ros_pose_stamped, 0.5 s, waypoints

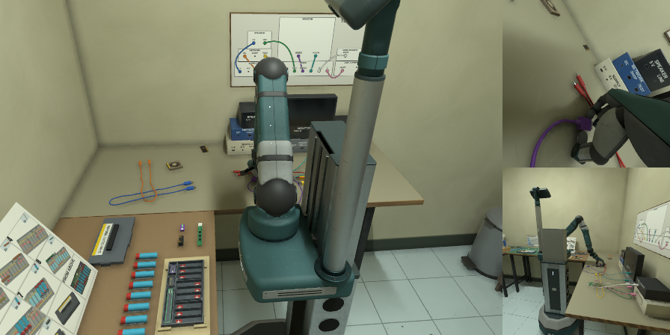R 45 -491 817, -19 -10 -98, 22 -97 6, 16, tips 17 25 106, 17 69 107, 6 44 74. Base. Camera 212 767 1633, -10 -85 -51, -99 10 2
pose: {position: {x: 0.0449, y: -0.4908, z: 0.8175}, orientation: {x: 0.988, y: 0.105, z: -0.103, w: 0.042}}
gripper: {position: 0.0160}
thumb: {thumb_x: 0.0168, thumb_y: 0.0254, thumb_z: 0.1058}
index: {index_x: 0.0171, index_y: 0.0690, index_z: 0.1072}
middle: {middle_x: 0.0064, middle_y: 0.0437, middle_z: 0.0736}
base: {forward: 0.0000, left: 0.0000, turn_left: 0.000}

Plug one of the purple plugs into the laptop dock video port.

pose: {position: {x: 0.0485, y: -0.4909, z: 0.8193}, orientation: {x: 0.940, y: 0.250, z: -0.220, w: 0.072}}
gripper: {position: 0.0092}
thumb: {thumb_x: 0.0179, thumb_y: 0.0303, thumb_z: 0.1053}
index: {index_x: 0.0181, index_y: 0.0634, index_z: 0.1059}
middle: {middle_x: 0.0063, middle_y: 0.0437, middle_z: 0.0715}
base: {forward: 0.0001, left: 0.0000, turn_left: 0.000}
